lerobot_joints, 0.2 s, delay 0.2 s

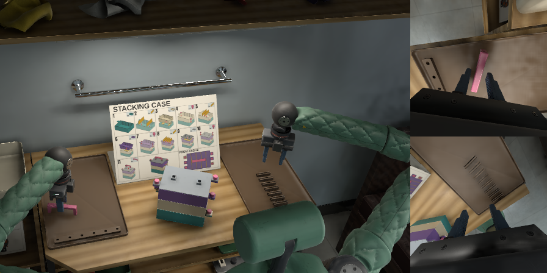R joints 120 59 -101 122 -70 94 -92, 611 -258 200, 0 0 -100, -43 -90 0, 49. L joints 117 73 -117 111 97 -86 -72, 680 483 50, 0 0 -100, 95 -32 0, 34. Torso joints 446. Camera -627 538 1455, 71 -30 -64, -30 -95 11
{"right_j1.pos": 120.0, "right_j2.pos": 58.7, "right_j3.pos": -101.5, "right_j4.pos": 122.4, "right_j5.pos": -69.8, "right_j6.pos": 93.7, "right_j7.pos": -91.8, "right_grip.pos": 44, "left_j1.pos": 117.4, "left_j2.pos": 72.6, "left_j3.pos": -116.9, "left_j4.pos": 111.2, "left_j5.pos": 96.8, "left_j6.pos": -86.2, "left_j7.pos": -72.4, "left_grip.pos": 31, "t1.pos": 445.7}

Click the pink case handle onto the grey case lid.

{"right_j1.pos": 120.0, "right_j2.pos": 58.7, "right_j3.pos": -101.5, "right_j4.pos": 122.4, "right_j5.pos": -69.8, "right_j6.pos": 93.7, "right_j7.pos": -91.8, "right_grip.pos": 44, "left_j1.pos": 116.7, "left_j2.pos": 72.7, "left_j3.pos": -117.0, "left_j4.pos": 111.4, "left_j5.pos": 96.3, "left_j6.pos": -85.5, "left_j7.pos": -72.2, "left_grip.pos": 31, "t1.pos": 445.8}
